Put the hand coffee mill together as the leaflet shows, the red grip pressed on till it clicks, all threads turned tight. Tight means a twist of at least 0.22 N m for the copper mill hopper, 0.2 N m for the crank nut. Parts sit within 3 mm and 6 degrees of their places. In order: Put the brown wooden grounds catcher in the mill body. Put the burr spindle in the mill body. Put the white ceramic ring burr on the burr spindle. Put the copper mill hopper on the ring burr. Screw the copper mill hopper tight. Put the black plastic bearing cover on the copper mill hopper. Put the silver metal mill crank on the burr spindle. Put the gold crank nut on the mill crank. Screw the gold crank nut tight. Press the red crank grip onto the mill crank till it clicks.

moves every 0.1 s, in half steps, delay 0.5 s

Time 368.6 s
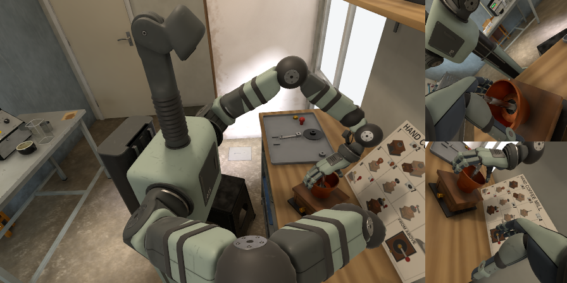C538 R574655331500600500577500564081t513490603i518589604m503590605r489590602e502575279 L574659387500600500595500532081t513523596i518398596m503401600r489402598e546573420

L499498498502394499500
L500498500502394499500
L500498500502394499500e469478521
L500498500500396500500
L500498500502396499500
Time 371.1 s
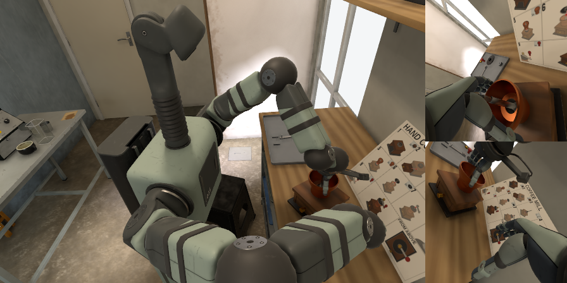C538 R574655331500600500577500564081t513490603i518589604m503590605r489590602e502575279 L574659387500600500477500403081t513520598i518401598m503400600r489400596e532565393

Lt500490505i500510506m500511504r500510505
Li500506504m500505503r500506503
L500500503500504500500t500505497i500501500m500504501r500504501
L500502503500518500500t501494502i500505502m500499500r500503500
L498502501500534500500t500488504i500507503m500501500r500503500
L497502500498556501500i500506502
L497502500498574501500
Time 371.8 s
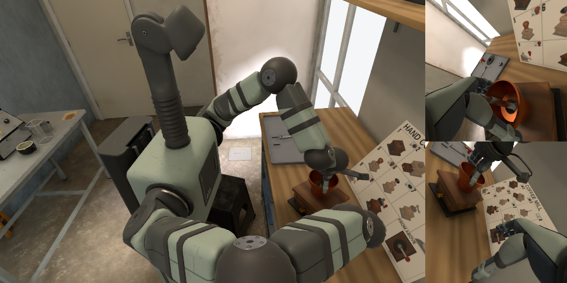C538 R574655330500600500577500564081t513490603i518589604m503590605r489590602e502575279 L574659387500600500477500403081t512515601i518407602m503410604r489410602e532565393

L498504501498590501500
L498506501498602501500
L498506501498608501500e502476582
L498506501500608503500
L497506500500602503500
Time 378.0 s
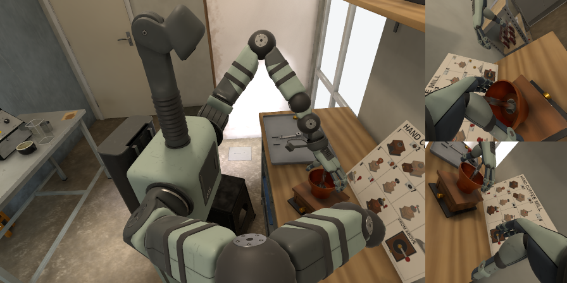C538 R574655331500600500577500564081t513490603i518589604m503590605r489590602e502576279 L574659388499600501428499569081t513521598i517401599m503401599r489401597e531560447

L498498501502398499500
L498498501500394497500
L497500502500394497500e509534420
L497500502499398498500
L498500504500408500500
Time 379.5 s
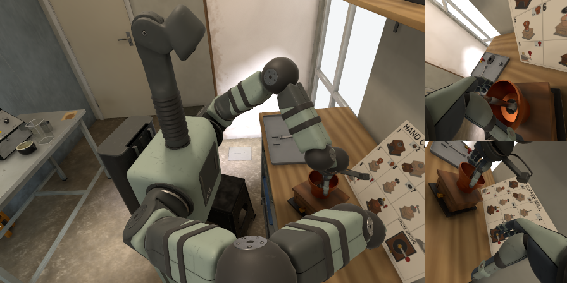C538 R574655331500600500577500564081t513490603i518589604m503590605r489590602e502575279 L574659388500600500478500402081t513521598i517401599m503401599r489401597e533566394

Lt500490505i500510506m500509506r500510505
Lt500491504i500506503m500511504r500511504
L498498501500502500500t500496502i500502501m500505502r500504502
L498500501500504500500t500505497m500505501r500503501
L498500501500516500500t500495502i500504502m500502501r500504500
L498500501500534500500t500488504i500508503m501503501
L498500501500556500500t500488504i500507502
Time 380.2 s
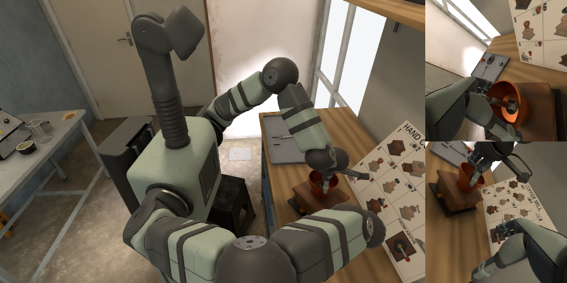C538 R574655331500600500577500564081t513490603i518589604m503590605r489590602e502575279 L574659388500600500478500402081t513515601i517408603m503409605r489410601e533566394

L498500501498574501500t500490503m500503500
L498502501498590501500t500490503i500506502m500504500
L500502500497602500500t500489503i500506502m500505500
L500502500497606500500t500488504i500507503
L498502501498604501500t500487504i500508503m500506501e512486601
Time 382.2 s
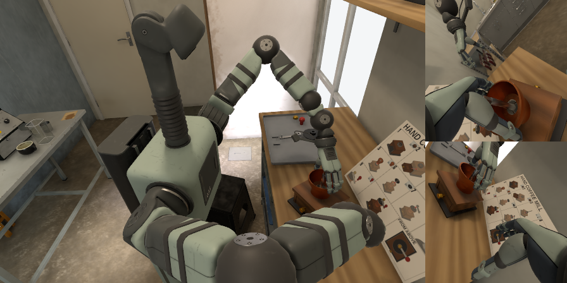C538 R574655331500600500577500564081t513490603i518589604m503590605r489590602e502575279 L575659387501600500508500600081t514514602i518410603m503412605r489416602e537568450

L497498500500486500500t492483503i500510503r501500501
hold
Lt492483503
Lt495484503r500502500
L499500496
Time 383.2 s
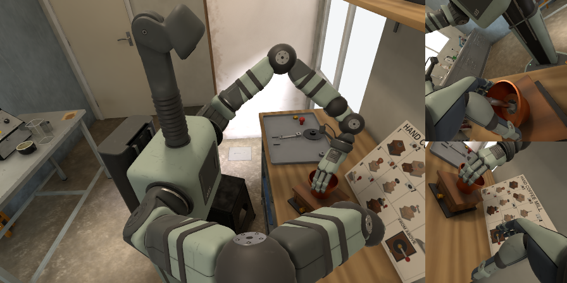C538 R574655331500600500577500564081t513490603i518589604m503590605r489590602e502575279 L574659387501600499572500569081t513512602i519409603m503411605r489415602e544570435

L499500498500512500500
L499500498501512502500
L499500498501512502500t495485503r501502500
L499500498500512500500
L499500498500512500500t493485503
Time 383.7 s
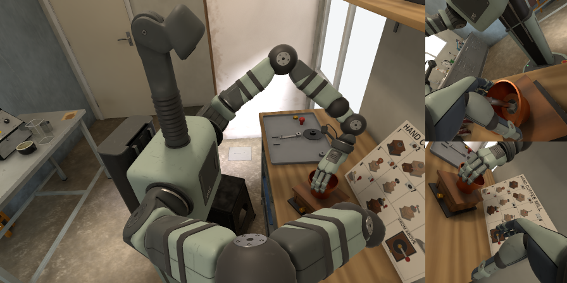C538 R574655331500600500577500564081t513490603i518589604m503590605r489590602e502575279 L574659387501600499577500564081t515513602i518409603m503412605r489416603e544570433

L499500498500512500500
L499500498500510500500
L500500497501508502500
L500500497501506502500t492485503m502508501r502502500
L502500499500504500500
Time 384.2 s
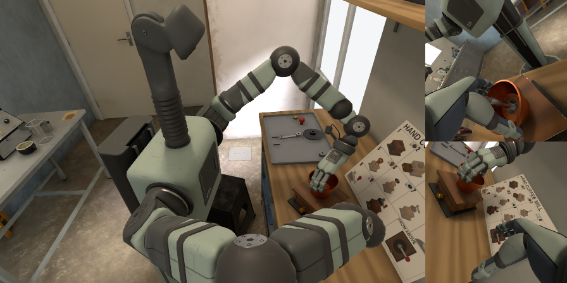C538 R574655331500600500577500564081t513490603i518589604m503590605r489590602e502575279 L574659387501600499583500555081t515513602i518409603m502412606r489416602e545571430

L499500498500498500500
hold
L500500500
hold
hold
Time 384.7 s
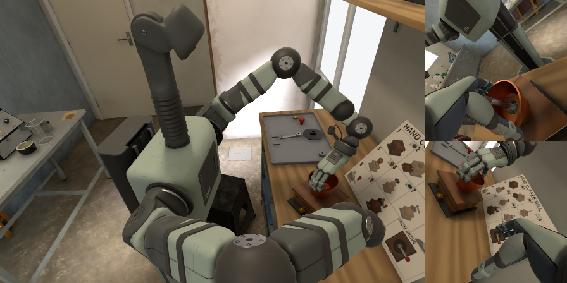C538 R574655331500600500577500564081t513490603i518589604m503590605r489590602e502575279 L574659387501600499586500551081t515513602i517409603m503412606r490417602e546571428

L500500500500506500500
L500500500500512500500
L500500500500514500500
L497500500500496500500
hold
hold
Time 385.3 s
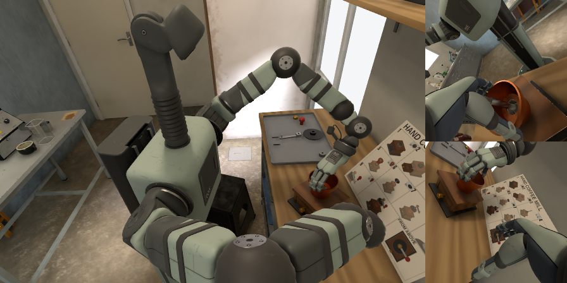C538 R574655331500600500577500564081t513490603i518589604m503590605r489590602e502575279 L574659387501600499586500551081t514514602i518410603m503412606r490417602e546571428

hold
hold
L500500500500506500500
L500498500500510500500
L499498498500512500500
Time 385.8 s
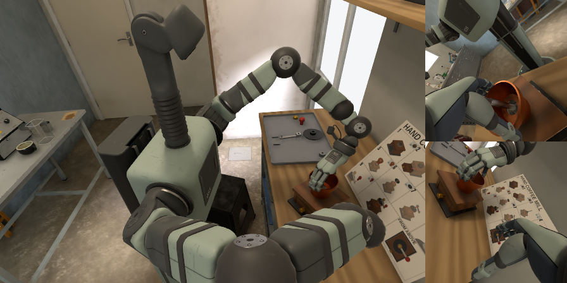C538 R574655331500600500577500564081t513490603i518589604m503590605r489590602e502575279 L574659387501600498586500551081t512514602i518410604m503413606r490416602e545571429

L497500500500500500500
hold
hold
hold
hold
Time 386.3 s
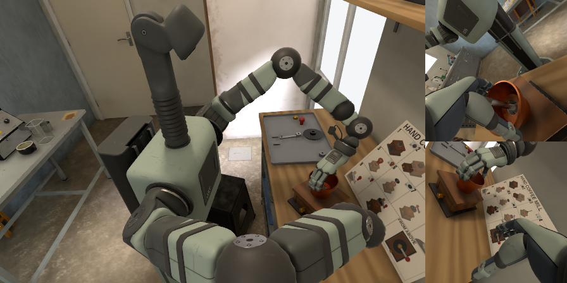C538 R574655331500600500577500564081t513490603i518589604m503590605r489590602e502575279 L574659387501600499588500547081t513514602i517410604m503413606r490416602e546571428

L500498500500518500500
L500498500500536500500
L500500500500558500500
L497498500500496500500i501508502m502507500r500502501
L497500500
hold
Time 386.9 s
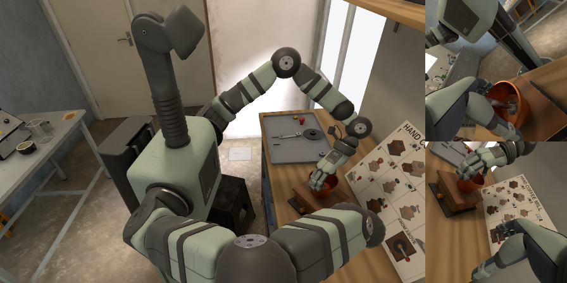C538 R574655331500600500577500564081t513490603i518589604m503590605r489590602e502575279 L574659387501600498587500549081t513514602i517410604m503413606r490416602e545571428

Lt501484504
hold
Lt504484504
L497500500500504500500
L497500500500508500500t504484504i497508502m499508501
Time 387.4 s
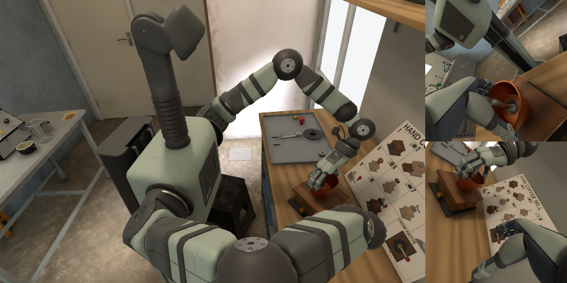C538 R574655331500600500577500564081t513490603i518589604m503590605r489590602e502575279 L574659388501600498592500540081t508514601i518411604m504412605r490416603e546571425

L497500500500510500500
L497500500500510500500
L496500501500510500500
L496500501498512501500
L497500502500512503500
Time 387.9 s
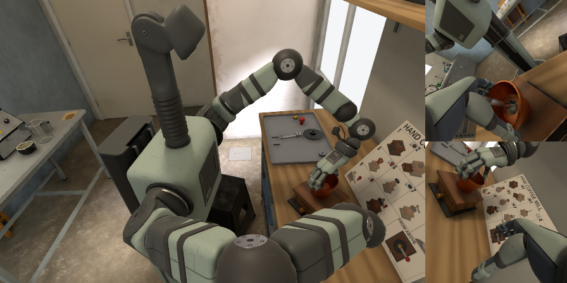C538 R574655331500600500577500564081t513490603i518589604m503590605r489590602e502575279 L574659387501600498593500538081t511513602i518410603m504412605r490416603e546571424

L497500502501512502500t497485503i500509503
L497500502500510500500
L497498502500498500500t493485503
hold
L497500502t491485503i501511504m502508501
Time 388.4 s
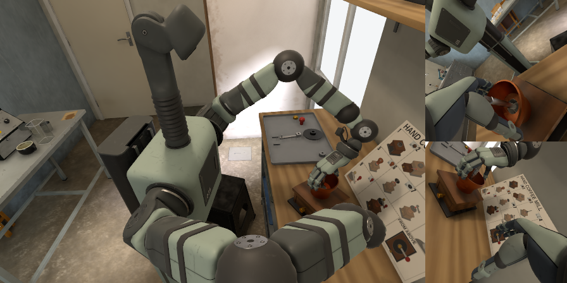C538 R574655331500600500577500564081t513490603i518589604m503590605r489590602e502575279 L574659387501600498596500529081t515514602i516410603m503412606r489417603e546571422

hold
hold
Lt494488503i501509503m502506501r501501500
Lt498495501i500503501m501502500
L498500501500504500500t501499501i500499500m500499500r500499500
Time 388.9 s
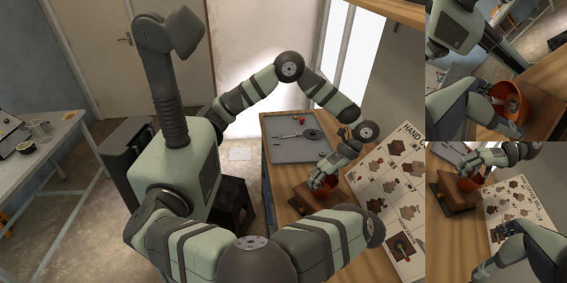C538 R574655331500600500577500564081t513490603i518589604m503590605r489590602e502575279 L575658387501600498596499527081t516513602i516409603m502412606r489417603e546571421

Lt501500500i500499499m500498499
Li500499499r500498500
Lt499500500i500498499m500498499r500498500
L498494501t499501500i500496498m500497499r500497500
L498486501t499504498i501492495m500493497r500491497
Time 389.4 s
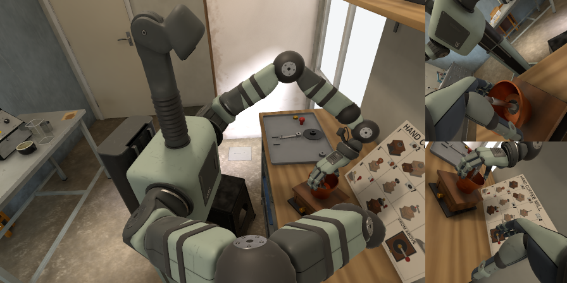C538 R574655331500600500577500564081t513490603i518589604m503590605r489590602e502575279 L574658387500600498596500527081t515514602i516409603m502413606r489417603e546572421

L498474501t498506495i502489491m501490494r500488495
L498468501t497505496i502490493m501491494r500489495
L498464501t500502498i501497497m501495497r500492496
L496468501t499500500i501501500
L497480500t501500500i500503502
hold
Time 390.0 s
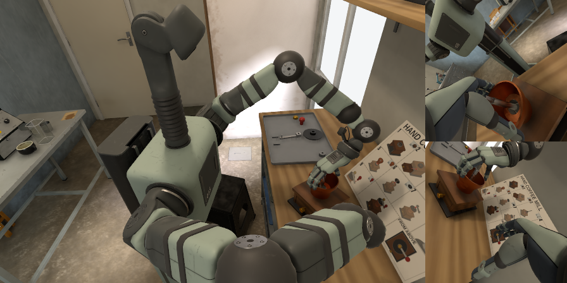C538 R574655331500600500577500564081t513490603i518589604m503590605r489590602e502575279 L574657387500600499597500526081t515518600i516405601m502407603r489410602e545570421

L498498501t499499499
hold
hold
hold
hold
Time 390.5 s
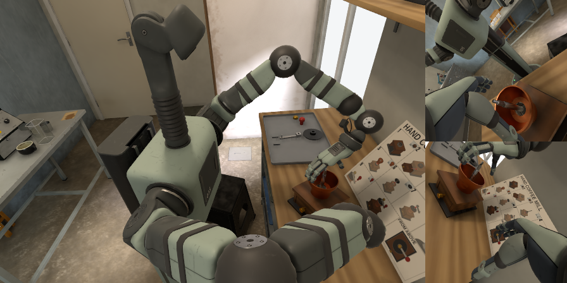C538 R574655331500600500577500564081t513490603i518589604m503590605r489590602e502575279 L574650387501600498597500526081t513521598i518399597m503400599r489400597e543568423

L496498498
hold
hold
hold
Li501501501
Lt501498502i501503503m501502501r500508502
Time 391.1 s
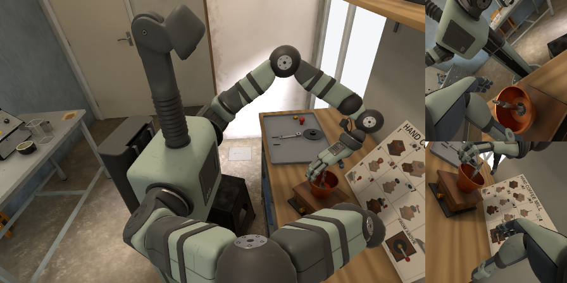C538 R574655331500600500577500564081t513490603i518589604m503590605r489590602e502575279 L574649387500600498597500526081t512520597i517400598m503400599r489400597e543568423

Lt501495504i502507505m501505503r500536501
Lt502492505i502509505m502508505r502561481
Lt500492504i501508504m501509505r502554463
Li501505502m501506503r504531462
hold
Lr500502492
Lr500501495
Lr500500496
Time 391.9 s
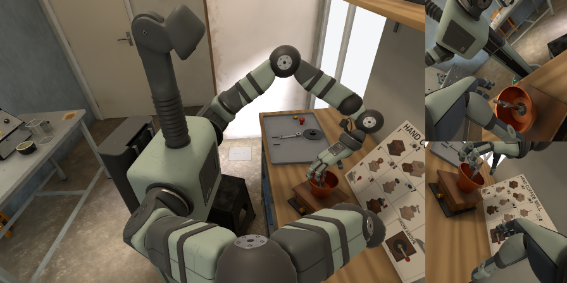C538 R574655331500600500577500564081t513490603i518589604m503590605r489590602e502575279 L574649387500600498597500526081t514515601i520408603m505406603r488449591e543568423

hold
hold
hold
hold
hold
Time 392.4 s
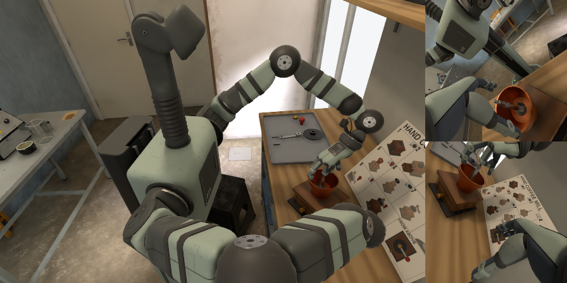C538 R574655331500600500577500564081t513490603i518589604m503590605r489590602e502575279 L574649387500600498597500526081t513511603i520411604m505410605r492467559e543568423

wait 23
L498498504500498500500t500498501i500501501
L502490516500490500500t500491501i500507501m500504500
L507478532500480500500t500488501i500510501m500508500
L513466553499468498500t500488501i500511500m500511500
L516460571500460500500m500511500
L522464584500452500500i500506499m500511500
L525472592500444500500t500497498m500511500
L526490596502442499500t500494499i500505500m500505500
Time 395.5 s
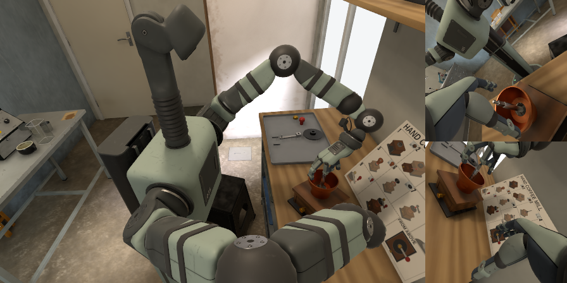C538 R574655331500600500577500564081t513490603i518589604m503590605r489590602e502575279 L575649388500600499596500529081t513509604i520413605m505411605r492467556e543568424

L526508596503442500500t500497499i500505500m500505500
L528528599501438502500t500496500i500505500m500503500
L530542605500436500500t500499500i500501500m500501500
L531548610502434499500t500492500i500503500m500503500r500500498
L529548611502432499500t500497500i500501500m500501500r500500499
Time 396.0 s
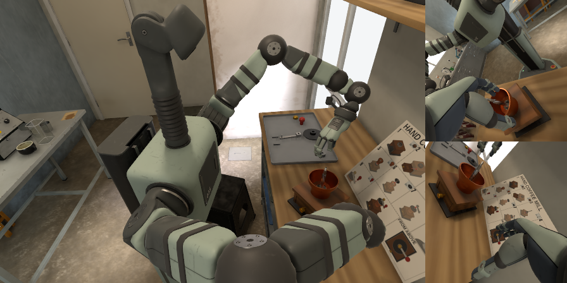C538 R574655331500600500577500564081t513490603i518589604m503590605r489590602e502575279 L580640408501600498577500564056t513496605i520427605m505427605r492467556e537565443

L528550609500432500500t500495500i500503500m500503500
L529550611500434500500t500501500i500501500m501500500r500500501
L531548610503434500500i500499500m500499500
L531548610503432500500i500499500m500499500e485556547
L531548610502432499500
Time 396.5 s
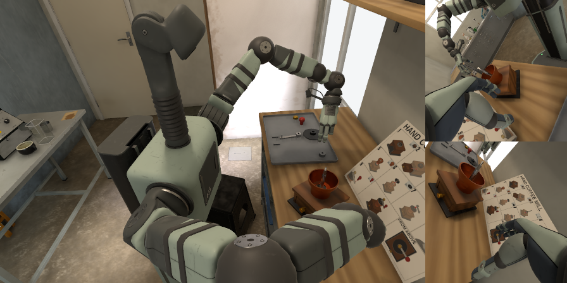C538 R574655331500600500577500564081t513490603i518589604m503590605r489590602e502575279 L590650439501600499522500598043t513488604i520432605m505433605r492466555e531573465

L529550611500432500500
L528550609500432500500
L528548602502436499500
L521542574502454499500
L511536544502472499500
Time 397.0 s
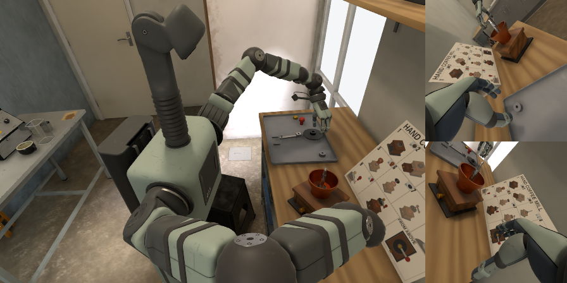C538 R574655331500600500577500564081t513490603i518589604m503590605r489590602e502575279 L599664469500600500460501592043t513488604i520433605m505433605r492466556e526588479

L505528519502486499500
L499524506
L497522500
L496518498
L496510498500500500500
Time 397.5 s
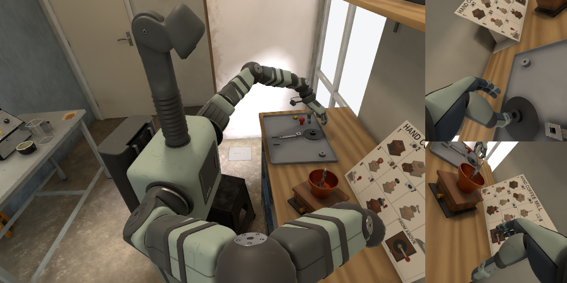C538 R574655331500600500577500564081t513490603i518589604m503590605r489590602e502575279 L606677495500600499419500558043t513488604i520433605m505433605r492466556e527602482

hold
L496496495
hold
hold
hold
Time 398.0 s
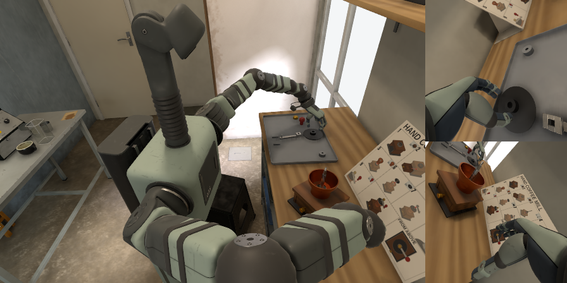C538 R574655331500600500577500564081t513490603i518589604m503590605r489590602e502575279 L606684497500600500416500555043t513488604i520433605m505433605r492466556e529606482

hold
hold
L496494495
hold
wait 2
L493500498
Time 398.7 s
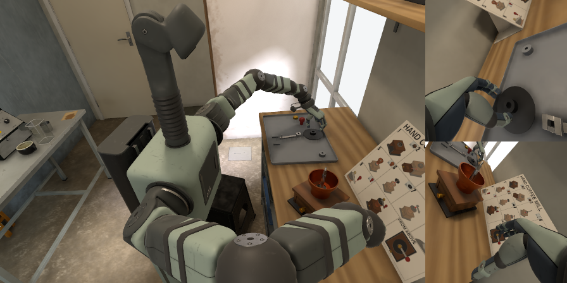C538 R574655331500600500577500564081t513490603i518589604m503590605r489590602e502575279 L607684497500600500416500555043t513488604i520433605m505433605r492466556e529606482

L492504496
L492510496
L492514496502500499500
L493516498
L496516498
L497512500
